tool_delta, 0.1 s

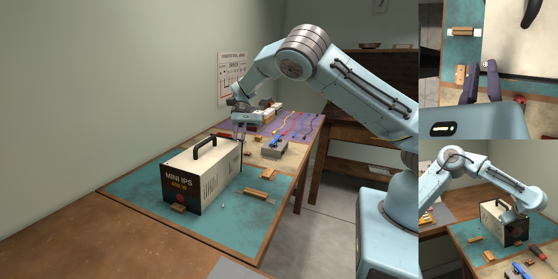R 90 275 716, -19 71 -68, -96 2 29, 15. Camera 1209, 0 37 93, 100 1 0

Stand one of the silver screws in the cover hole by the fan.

R502502499501499499508
